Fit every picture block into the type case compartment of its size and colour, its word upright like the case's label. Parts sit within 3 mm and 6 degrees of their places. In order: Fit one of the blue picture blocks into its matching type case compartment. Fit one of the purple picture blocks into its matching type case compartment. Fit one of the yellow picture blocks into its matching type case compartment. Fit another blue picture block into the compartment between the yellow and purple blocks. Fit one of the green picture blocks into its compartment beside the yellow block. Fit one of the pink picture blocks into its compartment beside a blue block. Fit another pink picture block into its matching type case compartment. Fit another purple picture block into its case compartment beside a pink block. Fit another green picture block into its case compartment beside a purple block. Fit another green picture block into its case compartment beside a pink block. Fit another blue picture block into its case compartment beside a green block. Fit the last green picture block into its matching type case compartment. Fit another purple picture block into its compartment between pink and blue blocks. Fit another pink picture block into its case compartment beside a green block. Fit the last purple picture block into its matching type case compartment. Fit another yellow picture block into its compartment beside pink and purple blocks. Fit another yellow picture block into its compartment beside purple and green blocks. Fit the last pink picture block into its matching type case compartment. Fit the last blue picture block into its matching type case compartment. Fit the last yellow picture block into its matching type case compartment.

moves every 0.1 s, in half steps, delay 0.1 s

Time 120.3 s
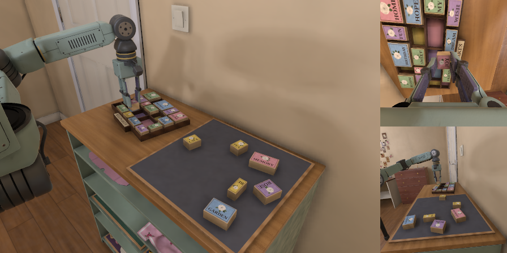C532 R446598454500600499421500439029e374554403

R430506579502506502500
R432512579
R440518569502504500500
R451520556500504500500
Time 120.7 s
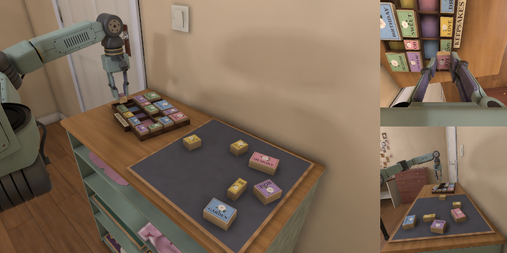C532 R431600470500600499419500442029e374556403

R470520538502504502500
R486516520502502502500
R495512507
R498506502
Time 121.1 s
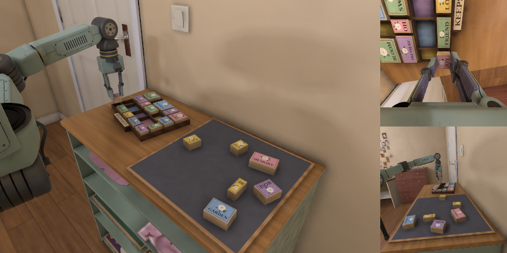C532 R426603477500600500418500443029e375558404

hold
hold
R502500500
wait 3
R500512500
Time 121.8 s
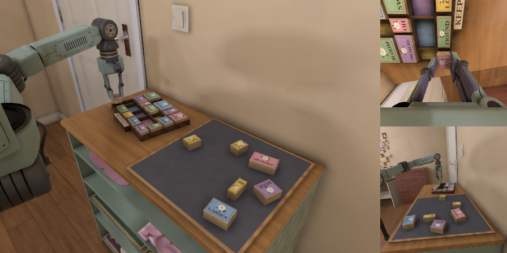C532 R426604477500600500418500443029e375559404

R502522500
R500524500
R500518500
R500516500
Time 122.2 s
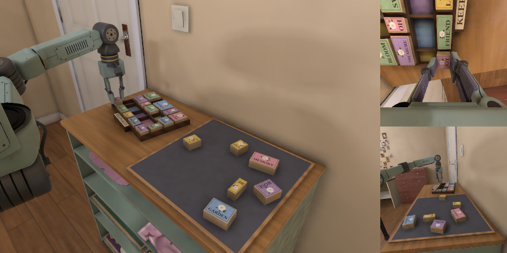C532 R426608477500600500418500443029e375560404

R500518500
R500518500
R500516500500500500510
R500508500500500500508
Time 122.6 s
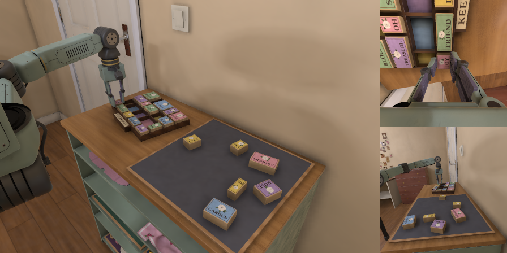C532 R426611477500600500418500443029e374562404

hold
hold
R500496500
R500482500
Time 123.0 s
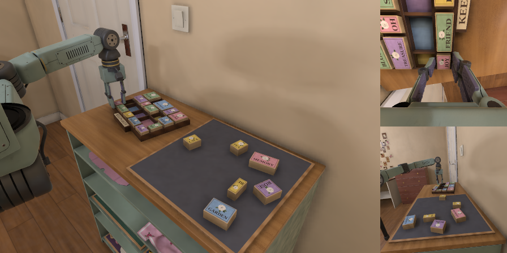C532 R426612477500600500418500443037e374563404

R500466500500500500526
R507458494
R517458484
R536464467500502500500
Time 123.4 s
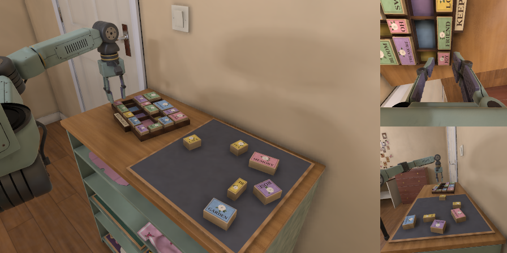C532 R426605477500600500418500443045e375560404

R554472449
R569486435500502500500
R578494427
R580500427498502500500
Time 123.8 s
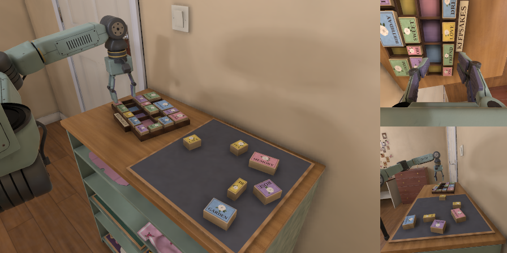C532 R438600465500600501417500444063e374556403

R583500424
R581500424498502498500
R581500424500502498500
R581500424
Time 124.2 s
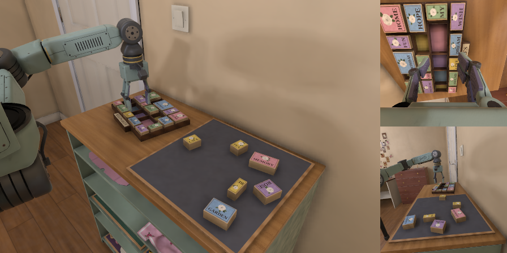C532 R455600449500600500416500445063e377555404

R581500424498502500500
R583500422498504498500
R581500424
R581500424
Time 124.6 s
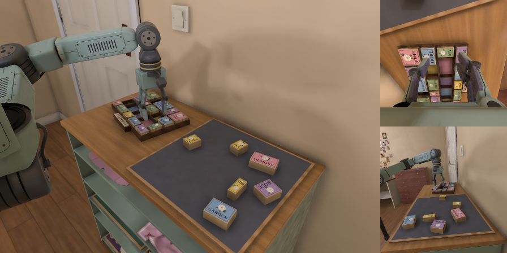C532 R472600434500600500415500447063e385553408

R581500424500502500500
R582500426
R583500424
R579500425498502498500
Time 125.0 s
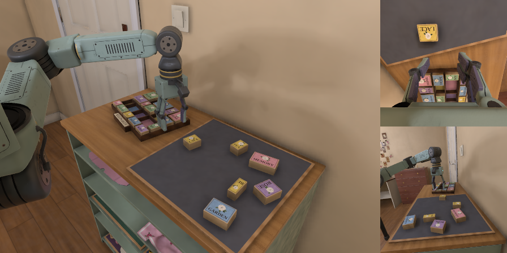C532 R488600418500600501415500448063e397550412

R581500422
R581500424500502500500
R583500424500502500500
R581500424
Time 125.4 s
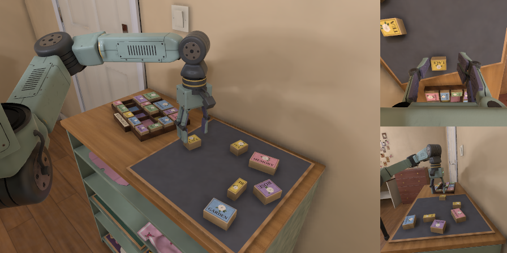C532 R507600400499600500414500449063e419546415

R581500424500502498500
R581498424500504498500
R583500422
R583500424
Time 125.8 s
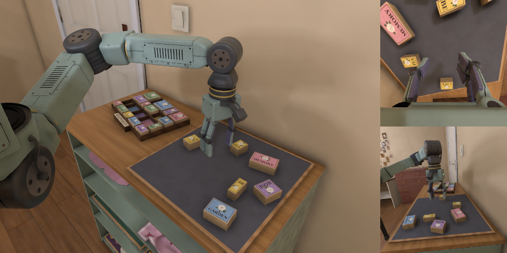C532 R522600386500600500413500450063e433545413

R581500424500502498500
R579504425
R576512427500502498500
R568516437500502498500
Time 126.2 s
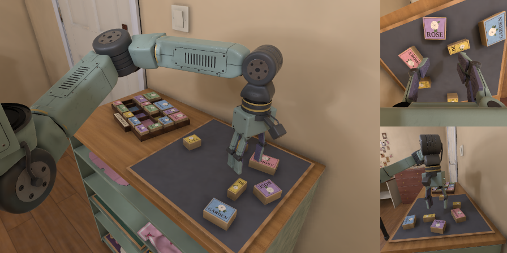C532 R538601370500600500413500451063e454544408

R556518448
R536516467500502500500
R518516481
R507512494
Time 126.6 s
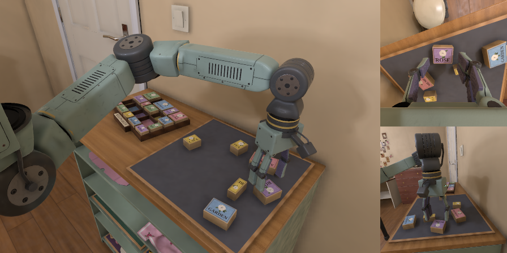C532 R549604360499600500412499452063e468545401

R502508500
hold
hold
hold
R500510500
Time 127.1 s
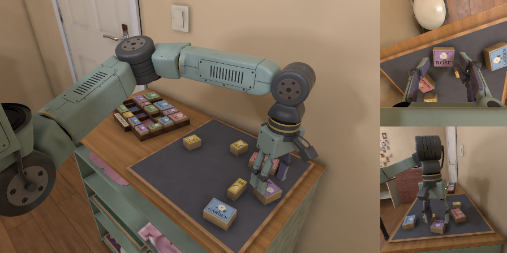C532 R549606360500600500412500453063e469546401

R500522500
R500526500
R500522500
R500514500
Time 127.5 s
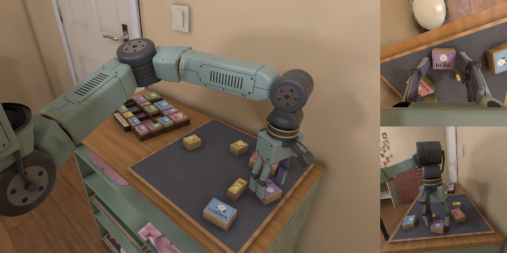C532 R549610360499600500412499453063e469548402

R500508500
R500504500
hold
R500500500500500498478
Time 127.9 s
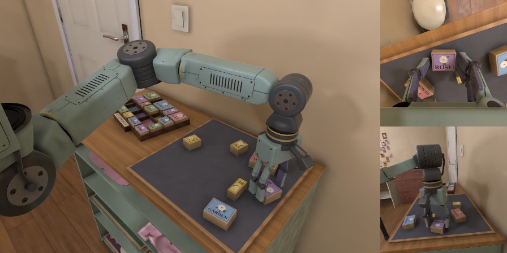C532 R549611360500600500412500453063e469549402

hold
hold
hold
hold
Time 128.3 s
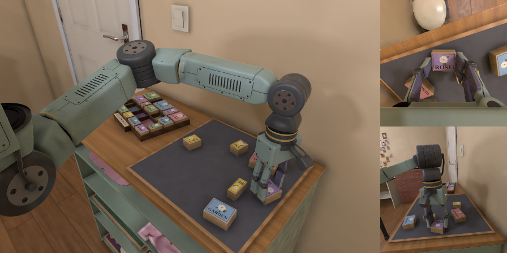C532 R549611360500600500412500453052e469549402

hold
R500498500
R500480500
R498462500
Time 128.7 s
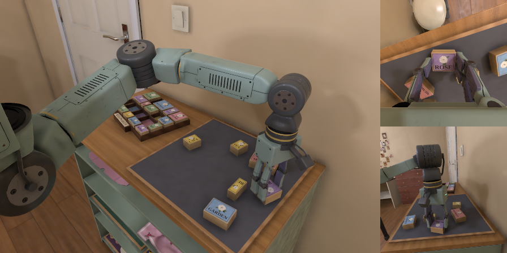C532 R549611360500600500412500453051e469549402

R493450506500496500500
R485448516500490502500
R467456536500478502500
R447468555500468500500
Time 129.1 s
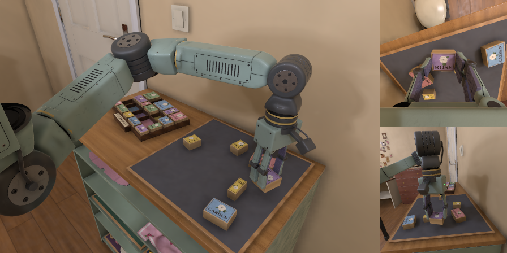C532 R547601362500600500414500448051e467545402

R430484571500464500500
R421494577500462500500
R418500580500462502500
R420500580500464502500
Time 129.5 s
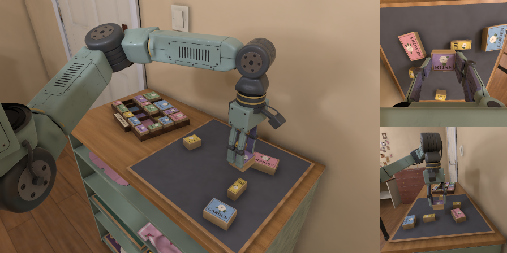C532 R532598377501600500431501428051e450541408

R422500579498464502500e409518525
R420500582498462502500e409534525
R422500581500462502500e411526516
R418500582500462502500
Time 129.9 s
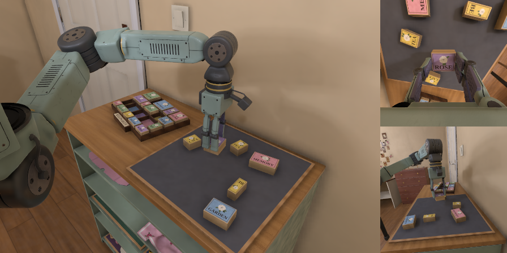C532 R516598394500600499452500412051e430544413

R418500580500464500500
R420502582500464500500
R420500582500462502500
R422500579500462502500
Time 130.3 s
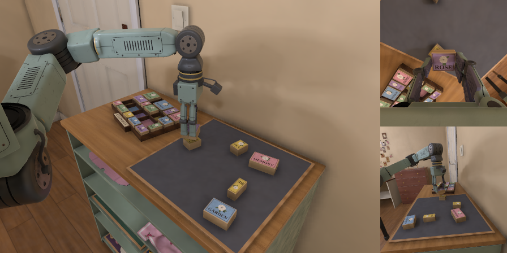C532 R499598411501600499478500403051e411545414

R420500582500462502500
R418500582500464502500
R420500580502464502500
R420500582502462500500
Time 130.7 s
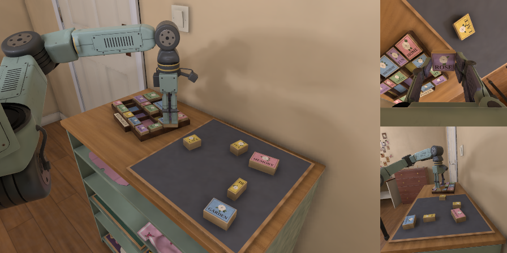C532 R482598428500600499504499400051e396546410

R422500579500462500500
R422502579500464500500
R420506580500464502500
R423512577502464502500
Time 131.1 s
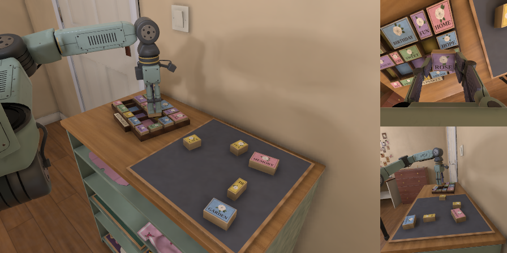C532 R466598445501600499531499405051e386547406

R433516568502464502500
R445520556500468500500
R465518537500478500500
R482518519502486500500
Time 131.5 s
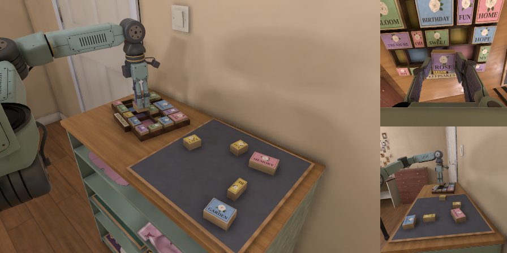C532 R453602458500600499553499415051e381548405

R494512508
R498506502
R500502500
hold
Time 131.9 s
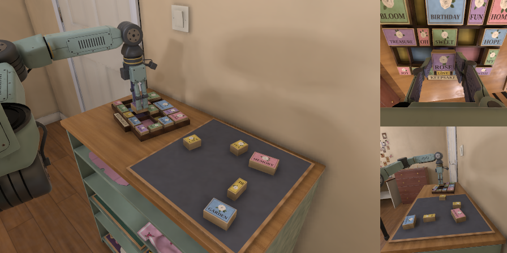C532 R451604460501600500556500417051e380550404

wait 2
R500510500
R502520500
R502524500
R500520500
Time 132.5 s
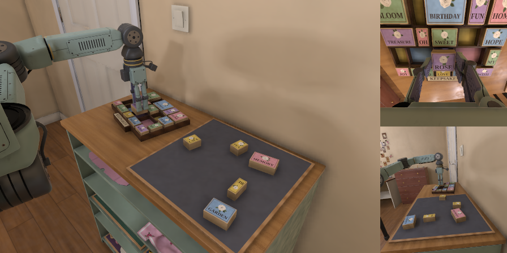C532 R452606460501600500556500417051e380551405

R498518500
R498518500
R500518500
R500514500500498500510
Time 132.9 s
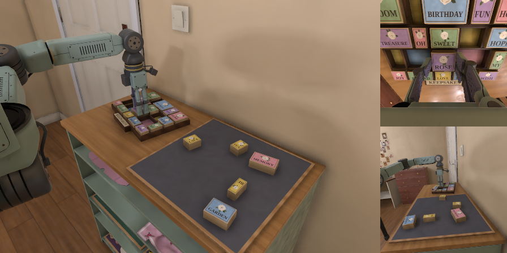C532 R451610460500600500556500417051e379552405

R500508500500500500508
hold
hold
R500496500
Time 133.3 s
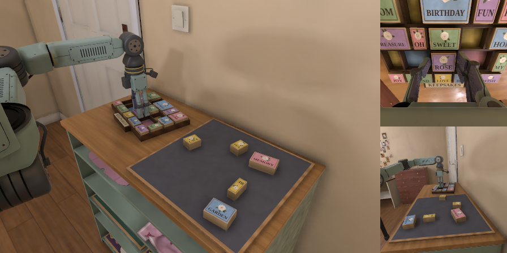C532 R451612460501600500556500417059e379553405

R500482500
R502466500500500500486
R509456496
R518458490
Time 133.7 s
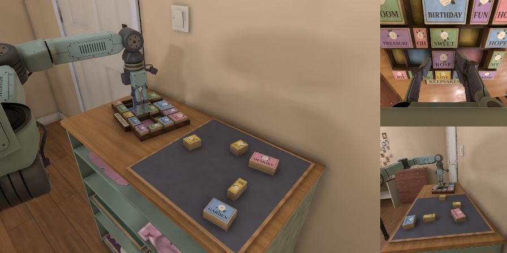C532 R452608459501600500556500417053e379552405

R541464474500498502500
R565472461
R585484448500498500500
R592496444
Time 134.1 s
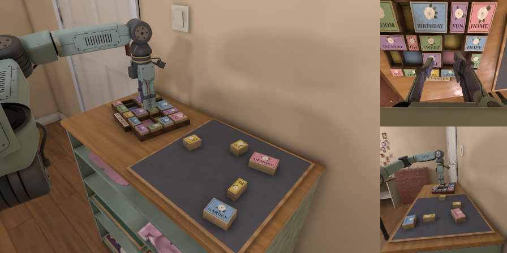C532 R462601453500600501557501418045e384547406

R597500441
R597500441
R597498439498498500500
R597500439
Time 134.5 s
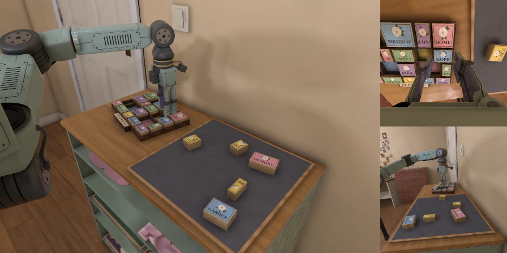C532 R481600441500600500558500418045e395545410

R595500441
R595498441
R597498441500498498500
R597500441
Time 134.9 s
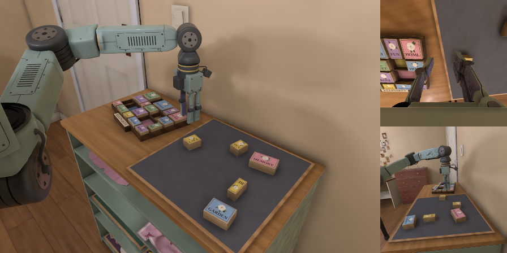C532 R501600429499600500558500419045e410543413

R597500441
R595500441
R595504441502498500500
R594512444
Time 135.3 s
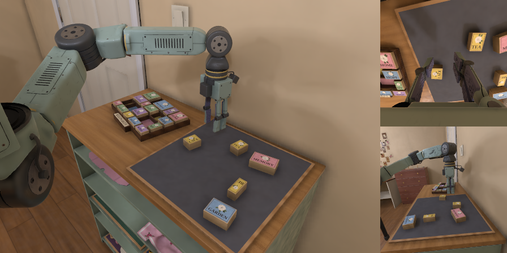C532 R521600416500600499559500419045e429542413

R581516451
R565518461500500498500
R543516474
R524514486
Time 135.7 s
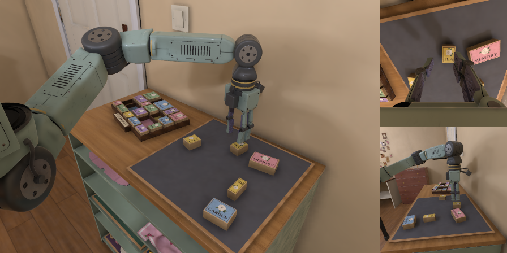C532 R537604406499600500560500420045e446543410

R509512494
hold
hold
R498500502
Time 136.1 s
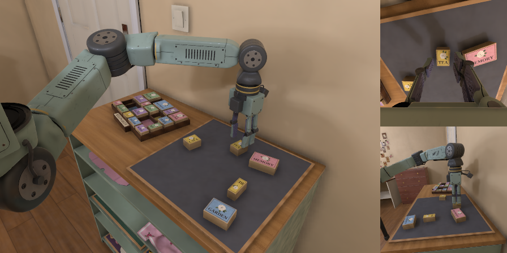C532 R539606405500600500560500420045e449544410

hold
hold
hold
R500512500
R500522500
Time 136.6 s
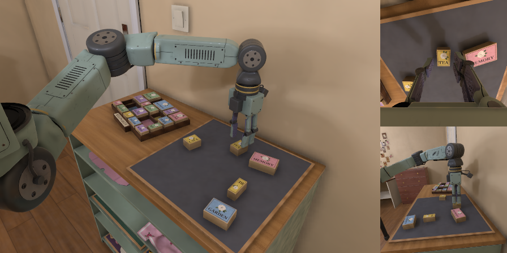C532 R539606406500600500560500420045e448544410

R500526500
R500522500
R500514500
R500510500
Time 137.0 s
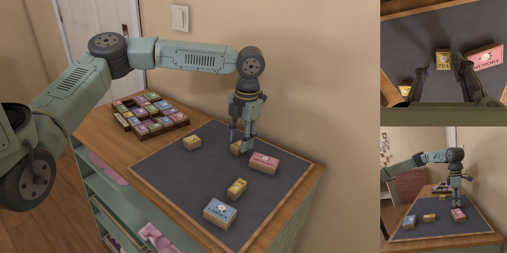C532 R539611405500600500560500420045e448546411

hold
hold
R500500500500500500478
hold
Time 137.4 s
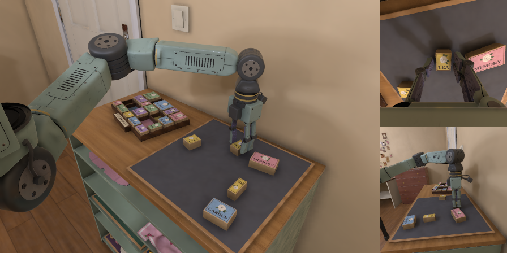C532 R539611405500600500560500420045e448547411

hold
hold
hold
hold
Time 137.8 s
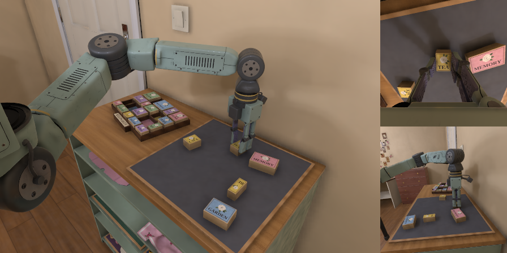C532 R539611405500600500560500420034e448547411

R500496500
R500480500
R498462500
R493450506
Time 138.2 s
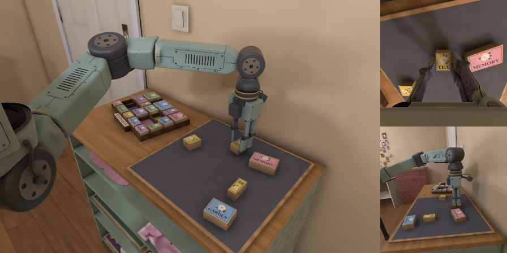C532 R539609405500600500560500420033e448546411

R482448512
R460456530e458486505
R437468547
R420484561
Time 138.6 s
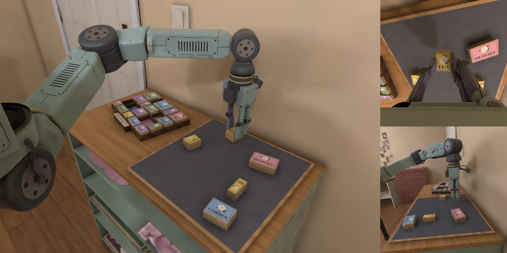C532 R531599411500600500560500420033e440542411

R410494565
R407500568500502502500
R405500571
R407500568
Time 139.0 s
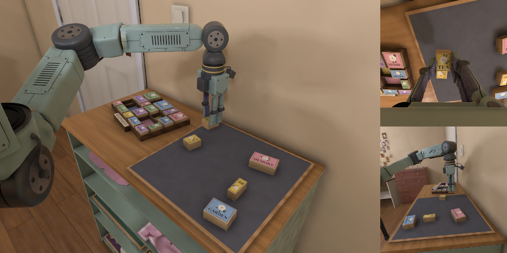C532 R515598424500600500559500419033e427542413

R405500571
R407500570498502500500
R407502570
R407502570
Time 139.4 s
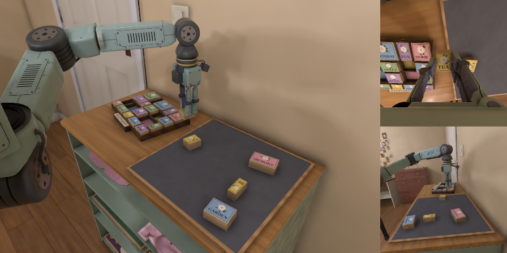C532 R495598438500600499558499419033e411543413

R407500570
R405498569
R405500569
R407500568502502500500
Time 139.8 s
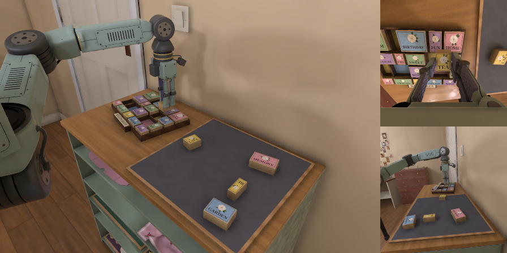C532 R476598453500600499558499419033e398545411

R407500570
R405500571
R407502568500502502500
R407506568
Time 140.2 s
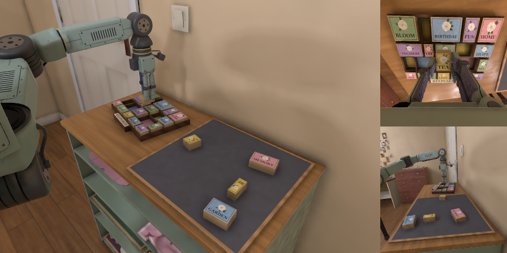C532 R456598467501600500557499418033e389547408

R411512567
R423518558
R435520550
R460520530
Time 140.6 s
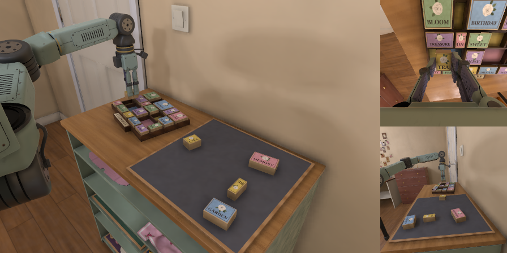C532 R439601481500600499557499418033e387550408

R479518517
R493512506
R498506502
hold
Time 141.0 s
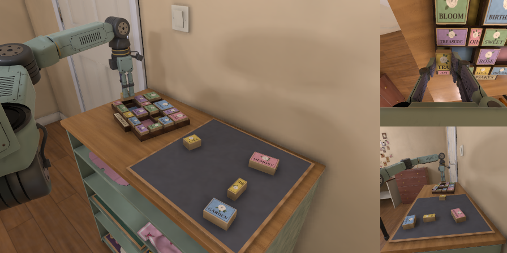C532 R435604484500600500557500418033e386552408

hold
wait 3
R502510500
R502520500500502500500
R500524500
